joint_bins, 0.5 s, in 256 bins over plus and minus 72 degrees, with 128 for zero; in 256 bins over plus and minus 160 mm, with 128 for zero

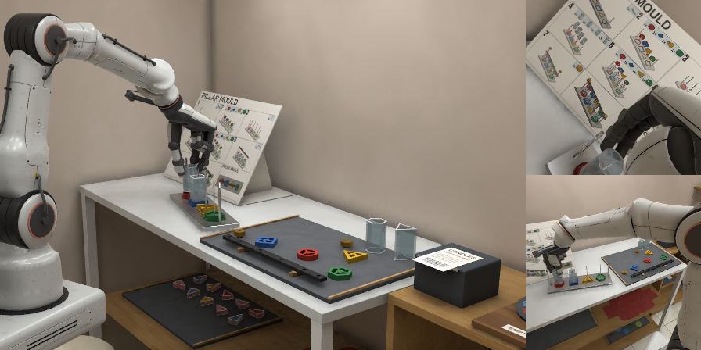R joints -4 7 105 -23 36 12, 678 32 903, 2 -1 -100, 99 -14 3, 33, tips 21 37 177, 34 90 178, 9 92 178, -14 61 79, -31 59 73. Torso joints 340. Base. Camera -880 -1124 1350, 84 49 -24, 51 -86 0

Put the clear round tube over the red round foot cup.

128 128 128 128 128 128 35 128 128 128 128 128 128 128 128 128 128 128 128 128 128 128 128 128 128 128
